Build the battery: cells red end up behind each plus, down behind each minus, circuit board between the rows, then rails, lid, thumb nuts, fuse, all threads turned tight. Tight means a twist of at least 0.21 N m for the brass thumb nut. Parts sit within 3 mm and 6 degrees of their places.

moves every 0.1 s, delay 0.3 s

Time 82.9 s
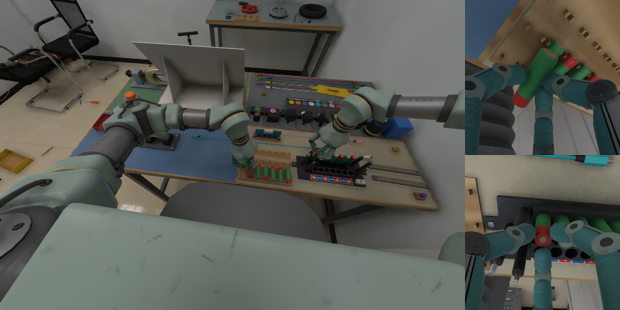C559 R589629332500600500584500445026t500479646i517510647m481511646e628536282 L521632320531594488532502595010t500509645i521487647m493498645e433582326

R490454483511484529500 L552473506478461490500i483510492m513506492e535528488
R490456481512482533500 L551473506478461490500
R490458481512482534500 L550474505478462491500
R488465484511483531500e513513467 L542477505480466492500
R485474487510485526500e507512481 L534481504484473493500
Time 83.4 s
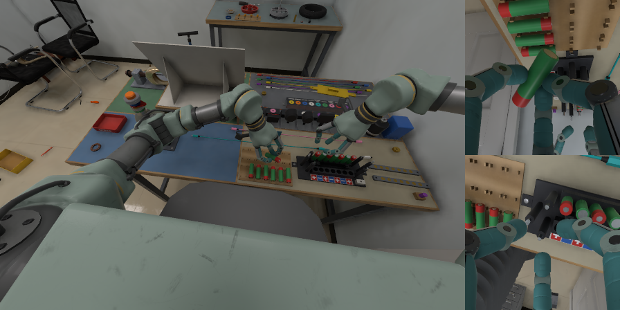C559 R584609328469595509587532462033t500475647i521512647m478513646e639536261 L544618324555582481475537590010t500508645i521487646m494498644e448593321

R482489493507490518500 L520487503491482495500
R481503496504494511500 L510493501496491497500
R483511499
R486511499 L500498499
R492506500 L499498499500500500500
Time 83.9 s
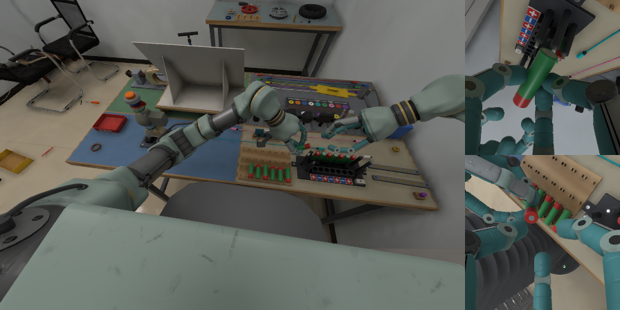C559 R577597322432573510572569488033t500475647i521512647m478513646e643542252 L561610326569571489447561559010t500508645i520487646m494498644e459599317

hold
hold
hold
R496501499 Li484512492m513505492
R493503500499499500500
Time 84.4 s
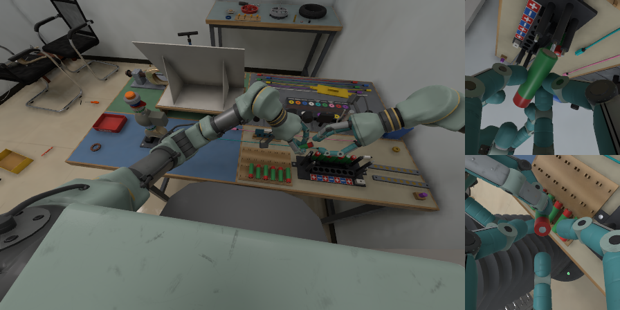C559 R573601322430571510570571490033t500475647i521512647m478513646e642543254 L562610326570571490446561558010t500508645i520487646m494498644e459599317

R489507501498499500500
R488508501498499500500t500504500i496498500m503498500
R489508501498499500500t500505500i495498500m504498500 Li483510492
R492505500t500505500i495498500m504498500
R495502500t500505500i495497500m504498500
Rt500505500i495497500m504498500
